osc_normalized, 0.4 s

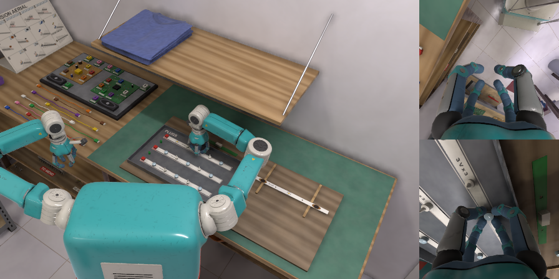R 510 -183 850, 0 0 -100, -20 -98 0, 17, tips 0 -16 123, 15 0 123, 0 15 123, -15 0 123. L 335 337 947, 0 0 -100, -59 -81 0, 29, tips 0 21 123, 21 0 123, 0 -21 123, -21 0 123. Base. Camera -660 -226 2116, 70 0 -71, 2 -100 3

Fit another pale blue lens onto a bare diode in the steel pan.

[-0.002, 0.001, 0.071, 0.000, 0.000, 0.000, 0.80, 0.000, 0.020, 0.000, -0.020, 0.000, 0.001, 0.000, -0.018, 0.001, 0.021, 0.000, 0.001, 0.000, 0.000, 0.000, 0.000, 0.000, 0.000, 0.54, 0.000, 0.000, 0.000, 0.000, 0.000, 0.000, 0.000, 0.000, 0.000, 0.000, 0.000, 0.000, 0.000, 0.000, 0.000]
